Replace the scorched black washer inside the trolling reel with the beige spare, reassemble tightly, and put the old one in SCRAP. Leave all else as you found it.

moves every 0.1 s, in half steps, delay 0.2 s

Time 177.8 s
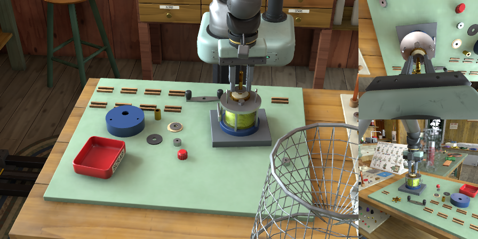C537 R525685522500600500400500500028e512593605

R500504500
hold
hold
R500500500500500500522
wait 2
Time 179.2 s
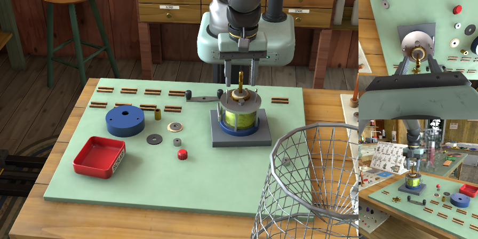C537 R525677522500600500400500500050e513591607

R478452501500506500500
R457480502500510500500
R436514500500514500500
R422542503500516500500e466512495
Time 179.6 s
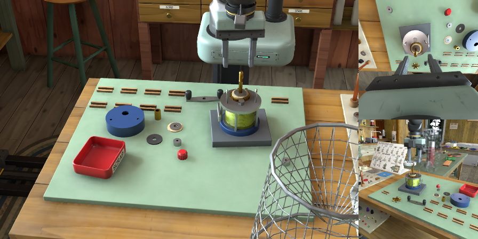C537 R522667522500600499400500503050e514589610

R420556502500518500500
R422564503500518500500
R427570502500516500500
R431572501500516500500
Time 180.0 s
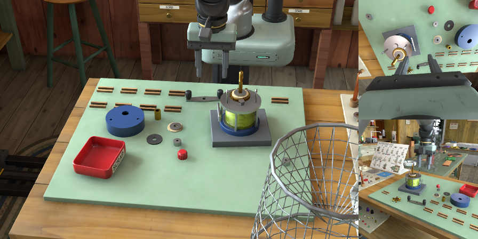C537 R505676522500600500401500516050e508591609

R434576502500516500500
R442580503500516500500
R450582503500518500500
R463570500498516501500
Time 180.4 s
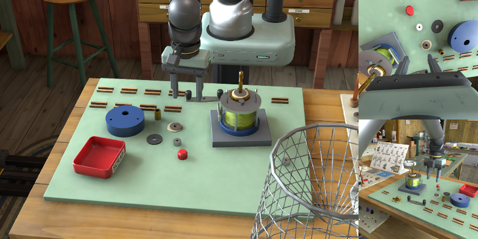C537 R489695523501600500404500529050e499598604

R480552500498512501500
R493532500500508500500
R497514500
hold
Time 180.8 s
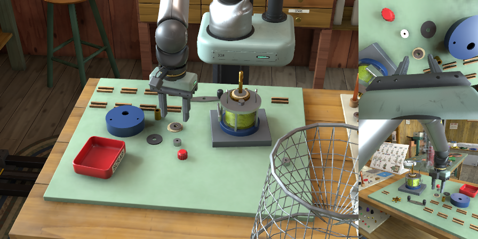C537 R483706523500600500408500538050e496602600

hold
hold
R502516499
R502530499
R502530499
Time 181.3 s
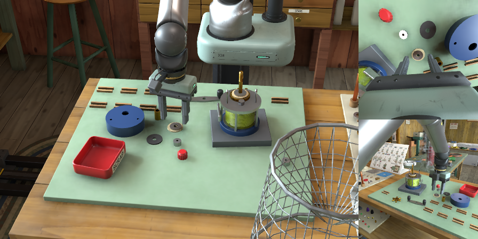C537 R483707523500600500408500539050e496603600

R501518502
R500512500
R500508500
hold
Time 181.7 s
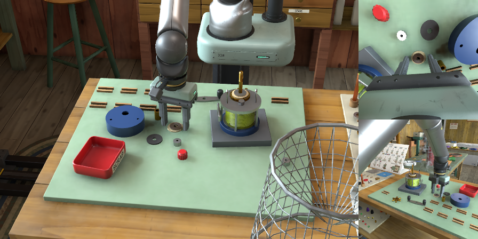C537 R483713523500600500408500539050e495605598

hold
R502502499500500500482
hold
hold
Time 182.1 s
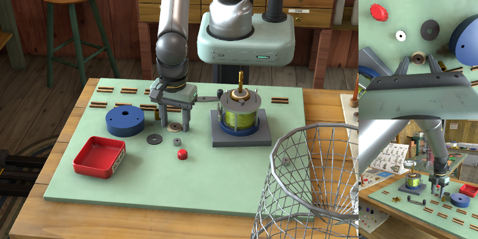C537 R483714523500600500408500539050e495605597

hold
R500492500
R500476500500500500494
R504450499500498500500
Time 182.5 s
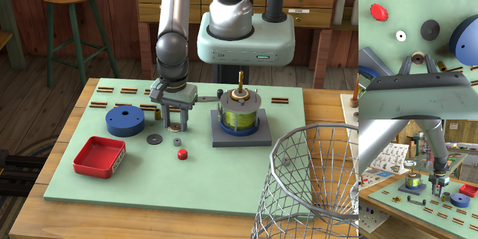C537 R483714523500600500408500539037e495605597

R512424499500492500500e509472528
R524408499500488500500e515466534
R540404500500484500500e525464531
R559406499500480500500e532466526
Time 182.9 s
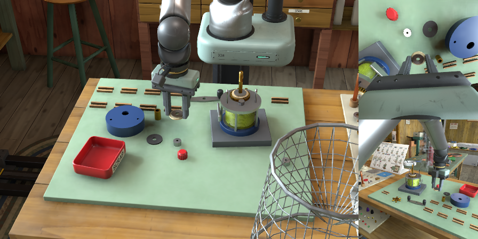C537 R486698523500600500406500534037e498599603

R569412499500480500500
R578422497500480500500
R586430498502480499500
R592440499502480499500
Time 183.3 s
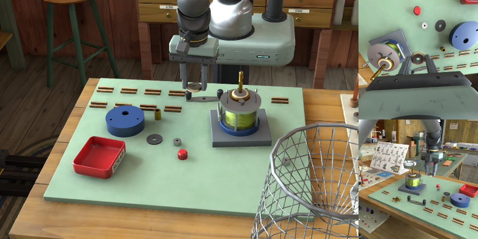C537 R498681522500600499402500521037e503593608

R595452497500480500500
R585472497500482500500
R560496498500486500500
R532510499500490500500
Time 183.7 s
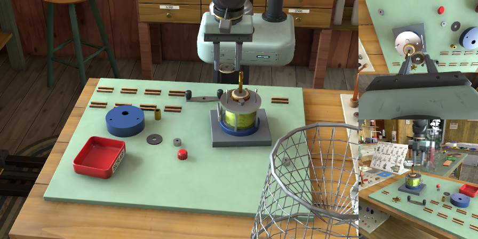C537 R519669522500600500400500506037e511590610

R512508499
hold
hold
R500506500
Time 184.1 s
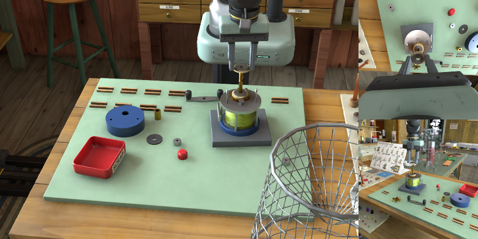C537 R525670522500600500400500500037e514590609

R500512500
R500514500
R500516500
R500526500
R499538498
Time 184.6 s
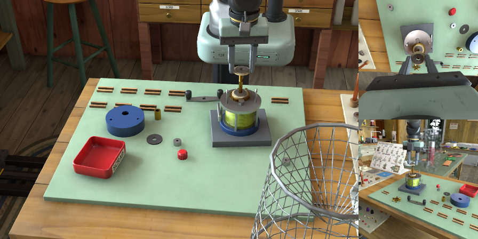C537 R525672522500600500400500500037e514590609

R500546500
R500548500
R500540500
R500528500e490510490
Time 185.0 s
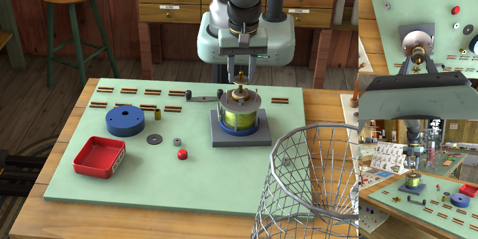C537 R525679522500600500400500500037e513591606

R500518500
R498510501
R500504500
hold
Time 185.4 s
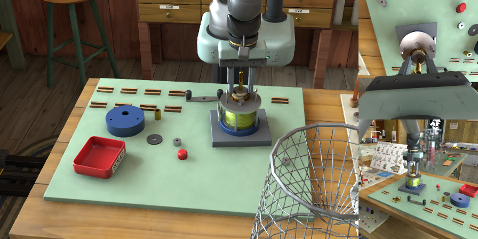C537 R525686522500600500400500500037e511593604

hold
R500500500500500500540
R500500500500500500540
R500500500500500500540
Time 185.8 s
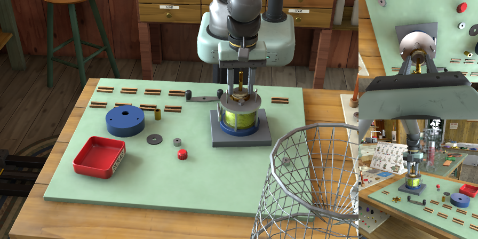C537 R525687522500600500400500500037e511593604

R500500500500500500534
hold
hold
R500494500
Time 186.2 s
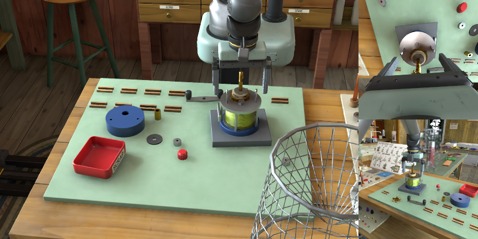C537 R525687522500600500400500500110e511593604

R500486500
R500470500
R500454500
R500440500
